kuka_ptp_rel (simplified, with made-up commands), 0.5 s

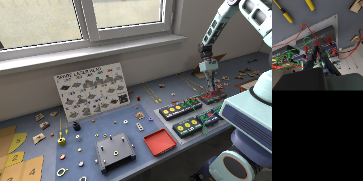R joints 20 58 -2 92 -6 65 -6, 358 -158 70, -58 10 -81, -18 -98 1, 10. Torso joints 453. Base. Camera -118 592 587, 76 -32 -57, -41 -91 -4

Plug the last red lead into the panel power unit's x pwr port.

PTP_REL {A1 0.01, A2 1.68, A3 -0.01, A4 -0.94, A5 0.02, A6 -0.69, A7 0.06}
GRIP(0.0)
